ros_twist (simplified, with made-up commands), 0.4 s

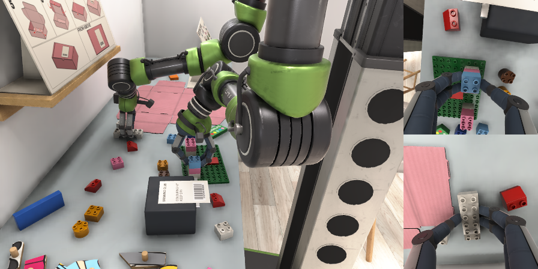R 501 -199 773, 6 0 -100, -17 99 -1, 27, tips 0 -23 145, 12 21 146, -12 21 146. L 237 -31 812, -3 -1 -100, 95 31 -3, 25, tips 0 21 144, 12 -21 145, -12 -21 146. Base. Camera 103 621 1281, 15 -85 -50, -98 -20 3

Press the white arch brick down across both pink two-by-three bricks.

right_twist: {linear: {x: 0.000, y: 0.001, z: 0.000}, angular: {x: 0.00, y: 0.00, z: 0.00}}
right_gripper: {position: 0.012}
right_thumb: {thumb_x: 0.000, thumb_y: 0.000, thumb_z: 0.000}
right_index: {index_x: 0.000, index_y: 0.000, index_z: 0.000}
right_middle: {middle_x: 0.000, middle_y: 0.000, middle_z: 0.000}
left_twist: {linear: {x: -0.001, y: 0.000, z: 0.025}, angular: {x: 0.00, y: 0.00, z: 0.00}}
left_gripper: {position: 0.010}
left_thumb: {thumb_x: 0.000, thumb_y: -0.003, thumb_z: -0.001}
left_index: {index_x: 0.000, index_y: 0.000, index_z: 0.000}
left_middle: {middle_x: 0.000, middle_y: -0.002, middle_z: 0.002}
cmd_vel: {linear: {x: 0.000, y: 0.000}, angular: {z: 0.000}}
